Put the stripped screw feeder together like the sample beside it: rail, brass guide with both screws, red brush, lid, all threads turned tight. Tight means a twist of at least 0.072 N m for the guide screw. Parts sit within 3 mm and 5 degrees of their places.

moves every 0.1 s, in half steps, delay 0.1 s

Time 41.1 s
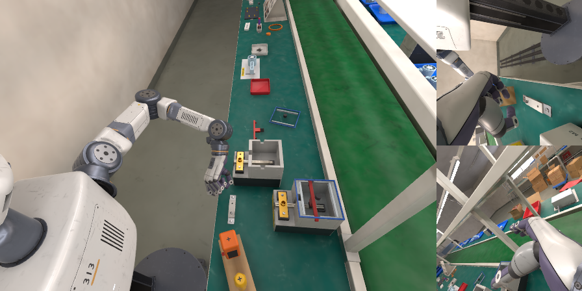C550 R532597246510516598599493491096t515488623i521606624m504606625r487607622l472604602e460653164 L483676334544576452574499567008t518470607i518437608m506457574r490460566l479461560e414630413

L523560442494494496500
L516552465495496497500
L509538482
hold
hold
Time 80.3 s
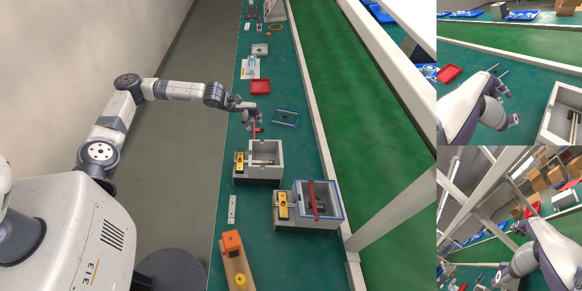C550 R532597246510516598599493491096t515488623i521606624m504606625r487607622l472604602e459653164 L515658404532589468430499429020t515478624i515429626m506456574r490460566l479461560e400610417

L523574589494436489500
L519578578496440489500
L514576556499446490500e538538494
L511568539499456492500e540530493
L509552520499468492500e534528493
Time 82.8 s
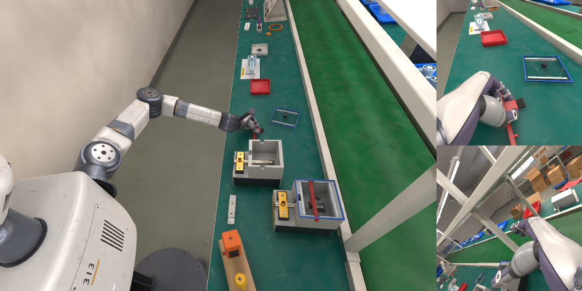C550 R532597246510516598599493491096t515488623i521606624m504606625r487607622l472604602e460653164 L521690429557582495491499400008t515470624i516439625m506456568r490460560l479460555e413625414

L502456499501510504500t502491498i501510497m500500497r500499497l500499498
L503450497502520506500t502492498i501508498m500500497l500499498
L505450496503532510500m500499498
L509450495504544513500i501508498r499498499l500499499
L511448490506554517500
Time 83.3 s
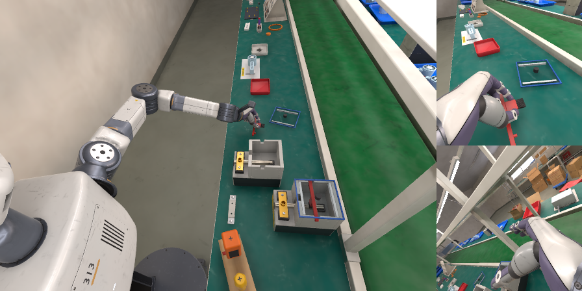C550 R532597246510516598599493491096t515488623i521606624m504606625r487607622l472604602e460653164 L522680429551585488476501403009t516470624i516438626m506455564r490459557l478459552e410621415

L515444482508562518500
L517444475510564518500
L522446470512566517500
L522450463514564517500
L522454459516566516500
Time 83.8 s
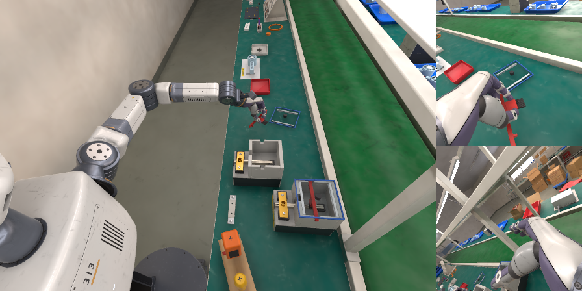C550 R532597246510516598599493491096t515488623i521606624m504606625r487607622l472604602e460653164 L525666422525593474428500431009t516470624i516438626m506455564r490458556l478458551e412617416

L521456455517564513500
L520458453518566511500e542498493
L517460450520564508500
L517462448521566506500
L514466445523564505500
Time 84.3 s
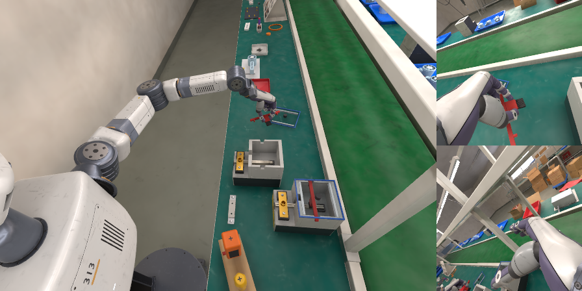C550 R532597246510516598599493491096t515488623i521606624m504606625r487607622l472604602e460653164 L529657412505598479404499472009t516470624i516438626m506455564r490458556l478458551e420617414

L511468444521564501500
L506470441521564499500
L500472441520564498500
L495474439522564495500
L490478438521564493500
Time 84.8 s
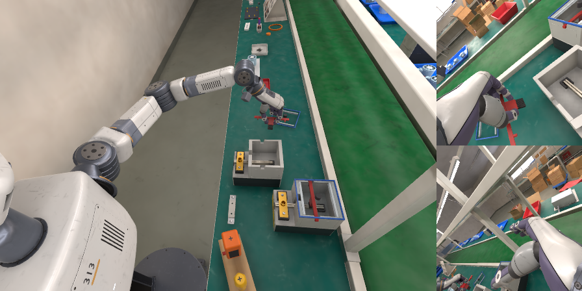C550 R532597246510516598599493491096t515488623i521606624m504606625r487607622l472604602e460653164 L530649397499600499405499531009t516470624i516438626m506455564r490458556l478458551e429618412

L484480438520564491500
L478484440518564490500e500496500
L474488441517564488500e494496502
L469492443515564487500e489498504
L465498444514564485500e487502504
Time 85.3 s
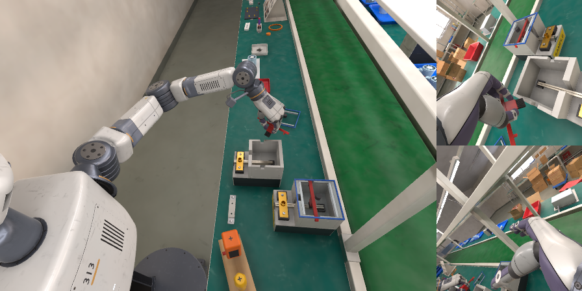C550 R532597246510516598599493491096t515488623i521606624m504606625r487607622l472604602e460653164 L526645385510599512430498571009t516470624i516438626m506455564r490458556l478458551e430617412

L462504447511566484500t501491498i501510497e483504506
L461508452509564482500
L467510463506552485500t501489497i501511496
L482506478503528491500t501491498i501509497m500500499
hold
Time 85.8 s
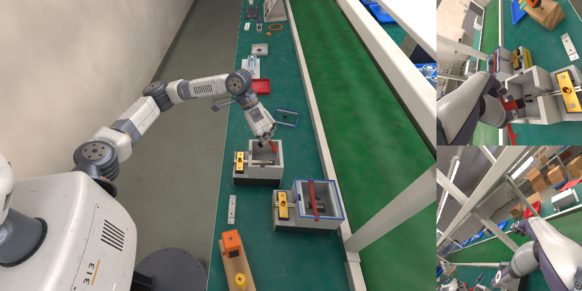C550 R532597246510516598599493491096t515488623i521606624m504606625r487607622l472604602e460653164 L518646373529595511473498596009t516470624i515438625m506455563r490458556l478458551e425618413

Li501508498
hold
L497502499500504500500m500500501
L486512488500522494500
L476524478502540487500
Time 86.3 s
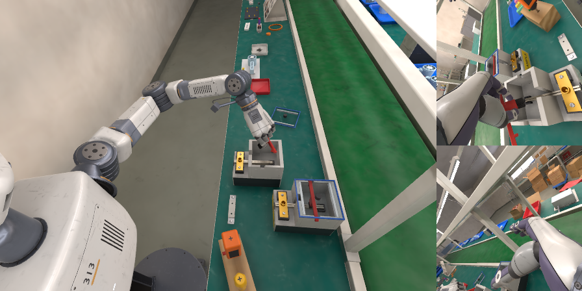C550 R532597246510516598599493491096t515488623i521606624m504606625r487607622l472604602e460653164 L518647373530595510475498597009t516470624i515438626m507455563r490458556l478458551e425618413

L476532478503548484500
L482534485502544487500
L491528490501534489500
L494522496499522492500t500492498
L497512499499512496500
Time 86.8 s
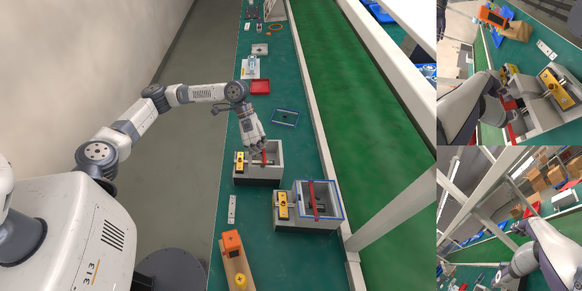C550 R533597246510516598599493491096t515488623i521606624m504606625r487607622l472604602e460653164 L514654368543590499509497600009t516470624i515437626m507455563r490458556l478458551e423621413

hold
hold
hold
L500508500
L500514500497502499500
L501520502495504497500
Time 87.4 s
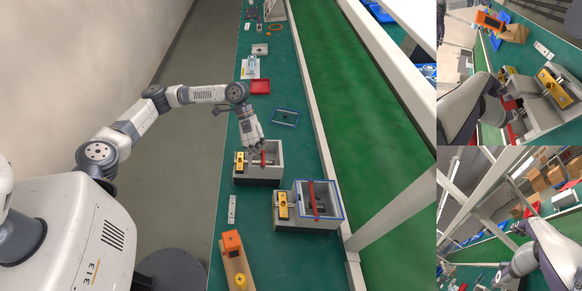C550 R532597246510516598599493491096t515488623i521606624m504606625r487607622l472604602e460653164 L514655368543590497511498599009t516470624i515437626m507455563r490458556l478458551e422622413

L501520502
L499518503
L500516500
L500512500
L500510500t500494498i501507498
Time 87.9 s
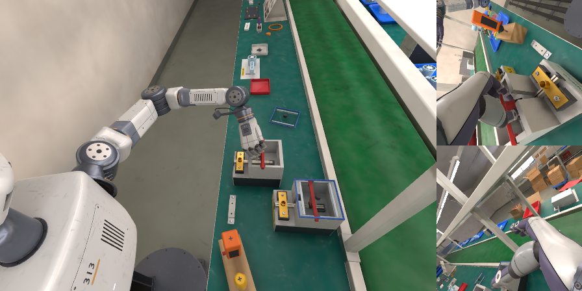C550 R532597246510516598599493491096t515488623i521606624m504606625r487607622l472604602e460653164 L514660368544590495513500599009t516470624i515437626m507455563r490458556l478458551e422623413

Lt500498500i500502500
L500504500t500501500i500499500
Lt500503500i500497500
Lt500505500i500495500
Lt500506500i500493500m500499503r500501502l501502502
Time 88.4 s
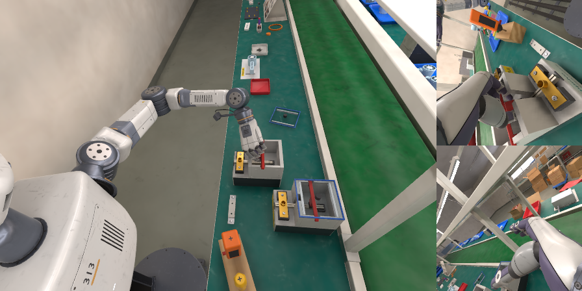C550 R532597246510516598599493491096t515488623i521606624m504606625r487607622l472604602e460653164 L514661368544590495513500599013t515473624i515435626m507455564r490458556l478458551e422623413

Lt500503500i500496500m500501506r500502506l500501503
Lm500500506r500500505l500502506
Lm500501504r500500503
Lm500500502r500500502l500500503
L496492501m500500502r500500502l501500502
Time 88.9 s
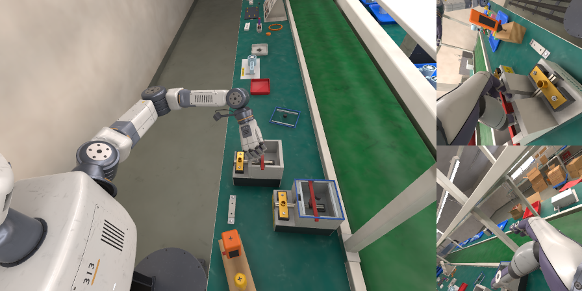C550 R532597246510516598599493491096t515488623i521606624m504606625r487607622l472604602e460653164 L514661368544590495513500599019t515477624i515430626m507456570r490459562l478461557e422623413

L486466502m500500502r500500502
L482442510499496498500t500499500i500501500r500500502
L495436531499488496500m500500502l500500501
L518452555498476494500e485474507
L544480584499464492500m500500501r500501501e489486504
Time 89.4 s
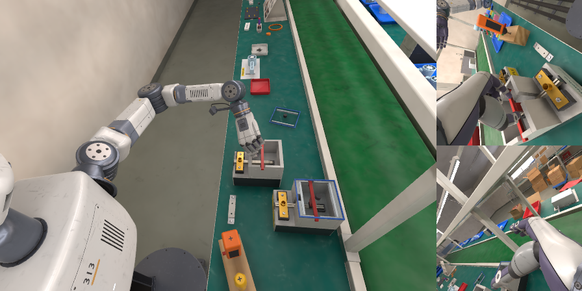C550 R532597246510516598599493491096t515488623i521606624m504606625r487607622l472604602e460653164 L513651372546589497508500600018t515476624i515430626m507456573r490459565l478461559e418619414

L563502602501456491500l501500500e496494501
L568516610501452491500
L571522614503450489500
L570526612503450489500
L572532611505450490500
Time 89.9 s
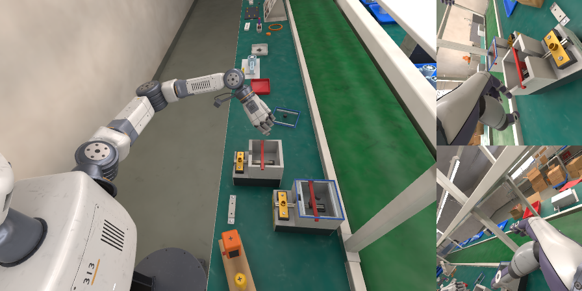C550 R532597246510516598599493491096t515488623i521606624m504606625r487607622l472604602e460653164 L526651395550586513475500597018t515476624i515430626m507456574r490460566l479461560e419619414

L570536610505450490500
L571540607507450489500
L569546608508450491500
L570550603508452491500
L569556602510452491500
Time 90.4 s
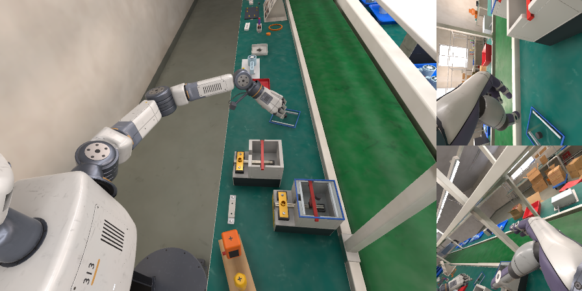C550 R532597246510516598599493491096t515488623i521606624m504606625r487607622l472604602e460653164 L542660422546581536438500579018t515476624i515431626m507456574r490460566l479461560e428623411

L565564596510452492500e576518462
L555570579511456494500
L543570562509460495500
L529564537507470496500
L516550522505480496500
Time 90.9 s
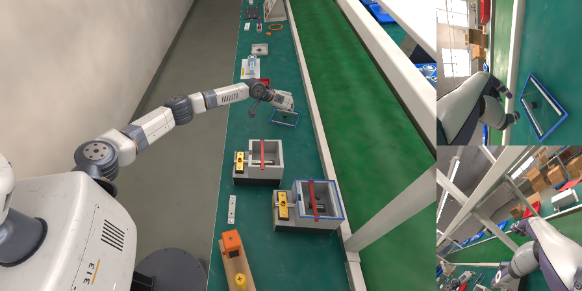C550 R533597246510516598599493491096t515488623i521606624m504606625r487607622l472604602e460653164 L556676445532576557412500548018t515476624i515431626m507456574r490460566l479461560e447630401

L507530508504490499500
hold
hold
hold
L500520500502498499500t500498500i500504499
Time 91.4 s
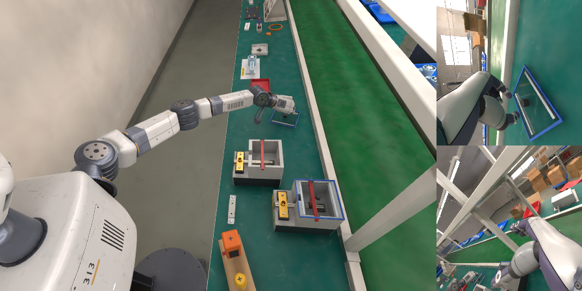C550 R532597246510516598599493491096t515488623i521606624m504606625r487607622l472604602e460653164 L557681447528575560410500543017t515476624i515431626m507456574r490460566l479461560e449631399

L499538503t500495499i500507498m500501499r500500498l500500498
L498544501t500495500i500506500m500501501r500500501l500501500
L500532500t500496500r500500501l500500501
L500516500t500497500i500503500
Lt500496500i501505500
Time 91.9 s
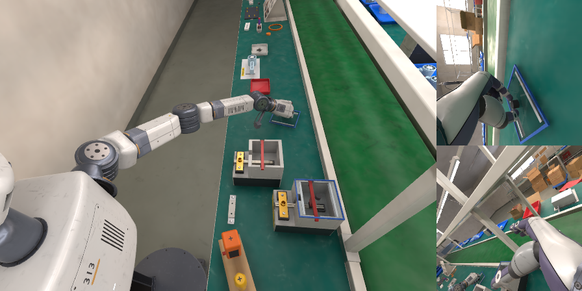C550 R532597246510516598599493491096t515488623i521606624m504606625r487607622l472604602e460653164 L557688447528574561409500542008t515470624i515437626m507457574r490460566l479461560e450634397

Lt500496500i501505500
L500502500t500501500i500501500
Lt500496498i500504498m500500499r500500499l500500499
Lm500500497r500500497l501500497
Lt501494499i501504499
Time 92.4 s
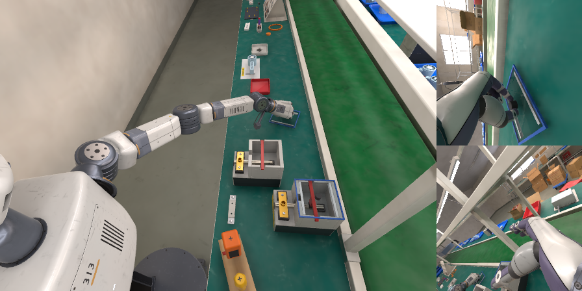C550 R532597246510516598599493491096t515488623i521606624m504606625r487607622l472604602e460653164 L557688447528574561409500542006t515469624i516440625m507457574r490460566l478461559e450634396

Lm500500497r500500497l501500497
Lm500500497
Lt500496499r500499498l500499498
hold
L500496500
L500484500
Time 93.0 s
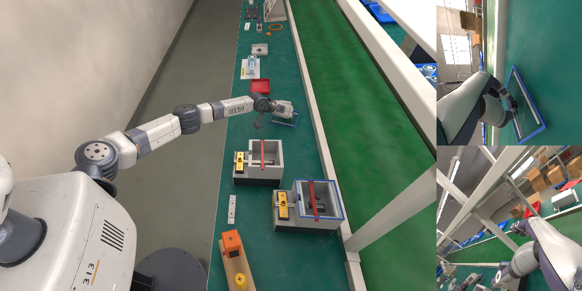C550 R532597246510516598599493491096t515488623i521606624m504606625r487607622l472604602e460653164 L557688447528574561409500542005t515468624i516439625m507457569r490459561l479460555e450634397

L496464493500504500500m500500499r500499499
L486442482500514500500
L466428461500524500500
L446420438500536500500e403464563
L433416417500544500500e392458561
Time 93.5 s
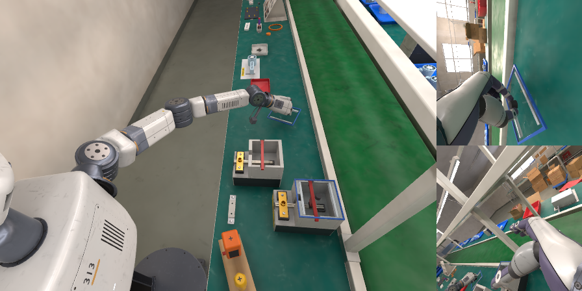C550 R533597246510516598599493491096t515488623i521606624m504606625r487607622l472604602e460653164 L552675440536574557416500554005t515469624i516439626m507457569r490458560l479460555e437629406

L427418406498548501500e402456549
L429420399498550501500
L431422398498550501500
L433424393498548501500
L437426390498548501500
